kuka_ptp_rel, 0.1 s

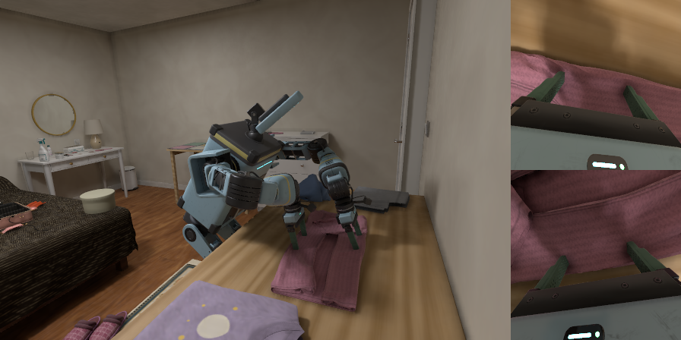R joints 130 48 -111 137 -111 75 -88, 398 -181 798, 21 1 -98, 1 -100 -1, 108. L joints 130 -12 -117 62 90 -63 78, 603 -103 799, 36 1 -93, 1 -100 0, 109. Torso joints 329. Base. Camera 695 -1166 1333, -43 87 -24, 90 43 -4

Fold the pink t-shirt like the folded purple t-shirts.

R: PTP_REL {A1 -0.15, A2 0.06, A3 0.01, A4 0.93, A5 -0.37, A6 0.35, A7 0.87}
